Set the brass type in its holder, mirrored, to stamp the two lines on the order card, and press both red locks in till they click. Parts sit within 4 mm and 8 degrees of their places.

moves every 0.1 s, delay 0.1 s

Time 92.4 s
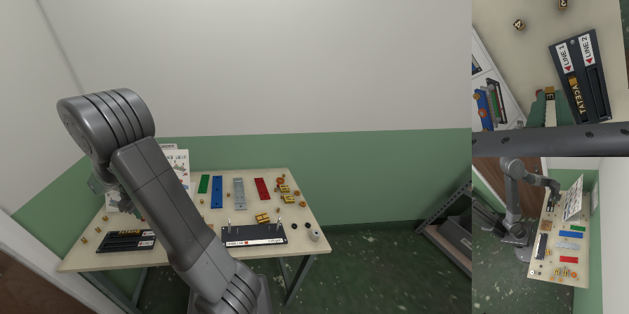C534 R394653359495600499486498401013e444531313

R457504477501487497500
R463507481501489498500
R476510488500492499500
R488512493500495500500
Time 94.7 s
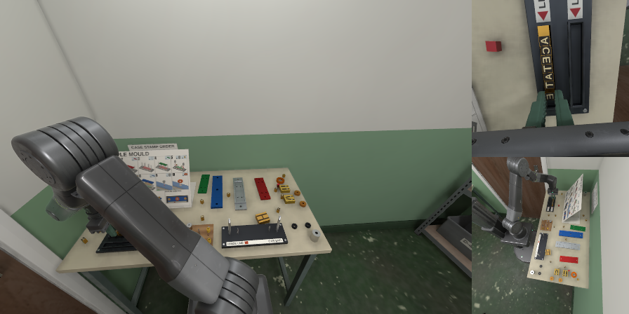C534 R375665349500600500507500400013e429541311

hold
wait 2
R501499500500500500516
hold
hold
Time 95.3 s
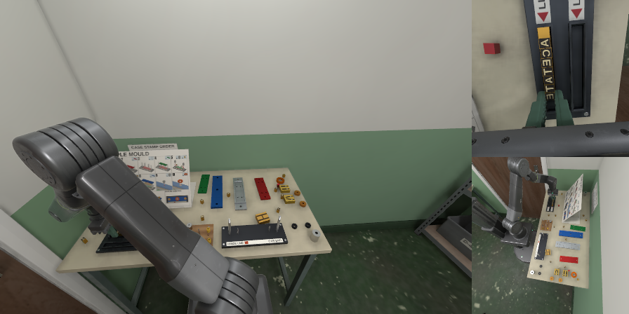C534 R376666349500600500507500400013e429542311

hold
hold
hold
R501494500
R503484501
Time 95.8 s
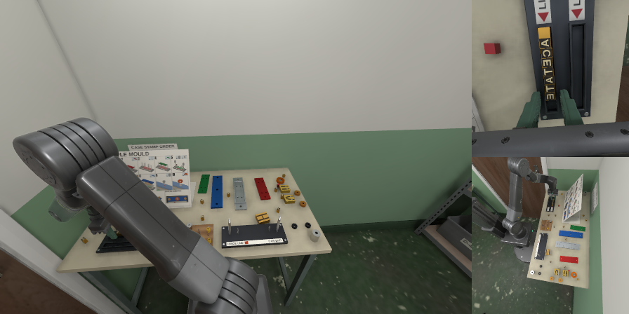C534 R376666350500600500507500400029e429541311

R514477506501503500500
R530477514501507500500
R542483520501510500500
R548492524501511500500
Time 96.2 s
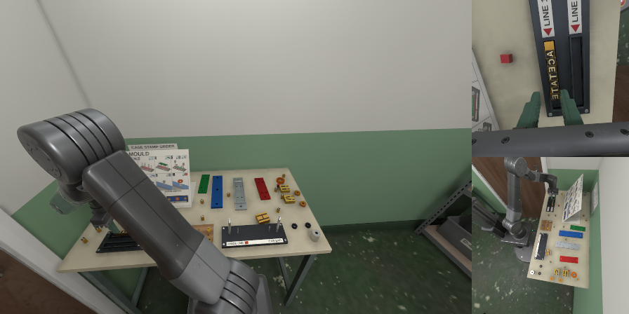C534 R384657354500600501500501400029e439534312

R550498525501511500500
R551500525501510500500
R551500525501510500500
R551499525501511500500
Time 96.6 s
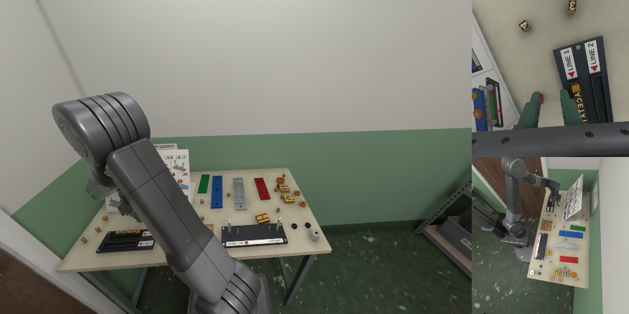C534 R406656365500600502484502401029e449530317

R551499524501511500500
R551499524502510500500
R550499525502510500500
R550499525501511500500
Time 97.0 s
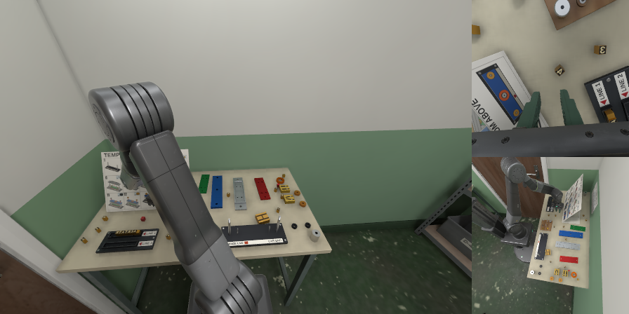C534 R427656375500600504469503405029e459527322

R551500524501511500500
R551500524501511500500
R551499525501511501500
R550499525501510501500
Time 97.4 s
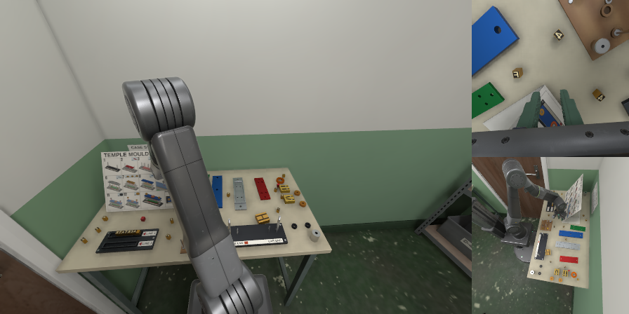C534 R449656386499600505453504412029e469527328

R550499524502510500500
R550500524502511500500
R550499525501511500500
R550499525501510500500
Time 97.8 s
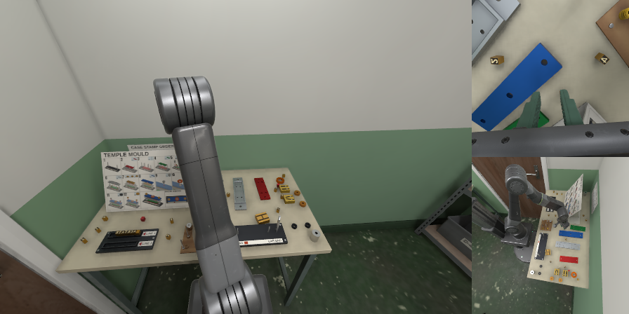C534 R471656397499600507440504420029e478528334

R550500525501510500500
R551500524501511501500
R550499524501511501500
R550499524502511500500
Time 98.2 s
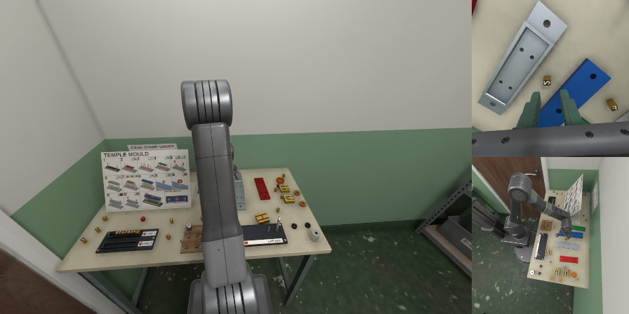C534 R493656408498600507428504431029e488530341

R550499524502510500500
R550499524501510501500
R550499525501511501500
R550499525501511501500
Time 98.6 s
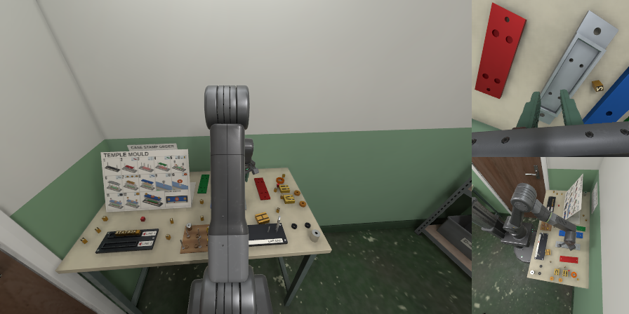C534 R514656419498600509418504443029e498535349

R549499524501510501500
R549500524501510501500
R549500524501511500500
R550499524501511500500
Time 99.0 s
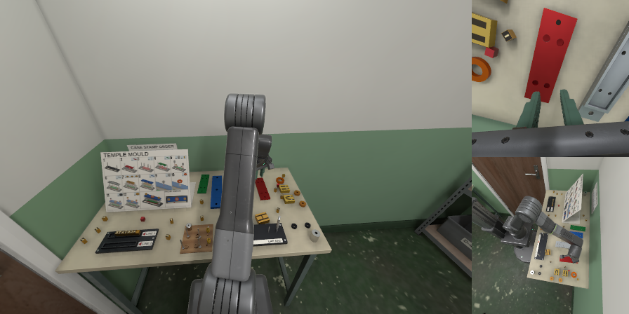C534 R536656430498599511410502457029e509543357

R550499524501510501500
R549499524501510501500
R547501523501510501500
R543502522502510501500
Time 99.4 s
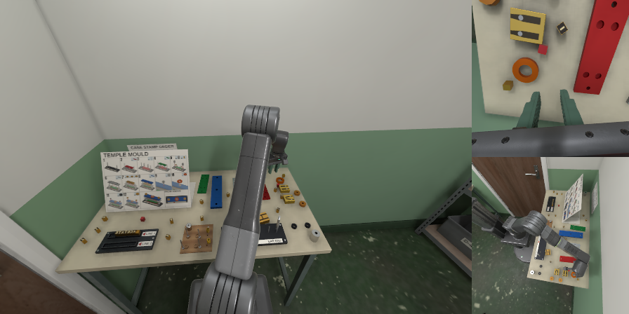C534 R558656441498599512404501472029e521554364

R535504517502508501500
R524505511501506500500
R513504506
R505501502500501500500
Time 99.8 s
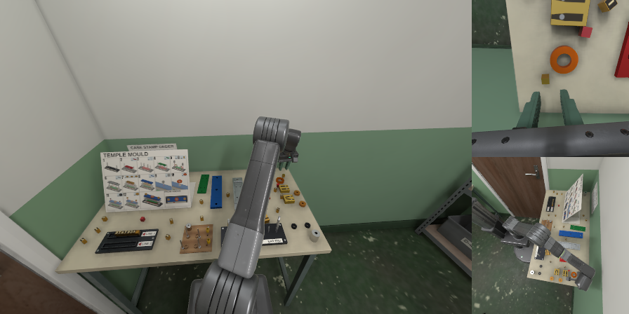C534 R571659447498599513401500483029e527562368

R500499500
hold
hold
hold
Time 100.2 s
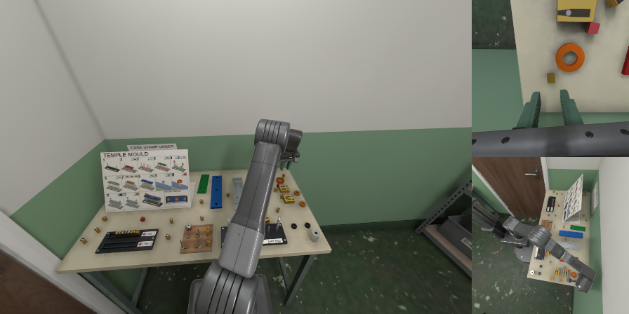C534 R572659448498599513401500483029e528563368

hold
R498498498
R497498498
hold
hold
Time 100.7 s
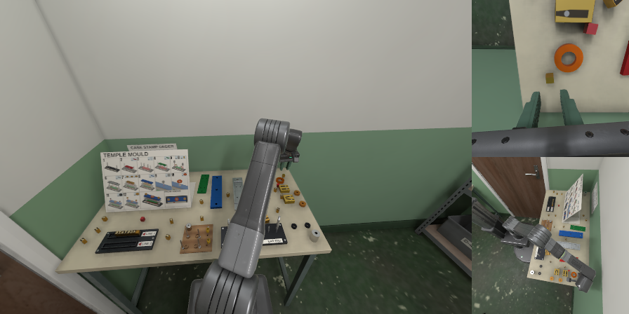C534 R572659448498599513401500483029e527562368

hold
R499506498
R499513497501500500500
R500517497
R500517498
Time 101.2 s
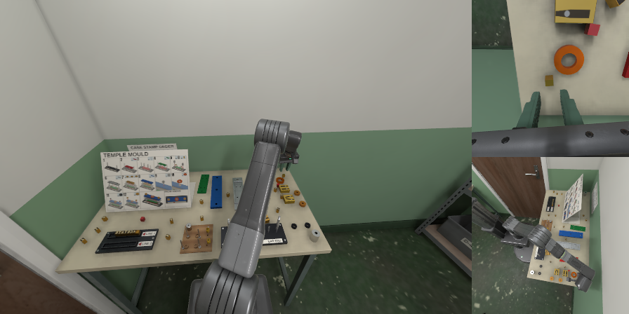C534 R571663447498599514401500483029e528563369

R499515499
R499510499
hold
R499500499
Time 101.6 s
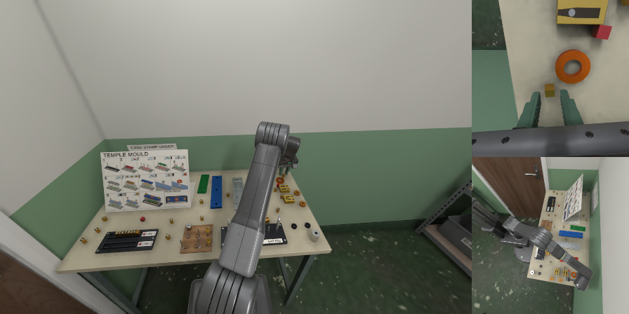C534 R572668447498599514401500483029e528566370

R499499499
hold
R499499499500500500472
hold
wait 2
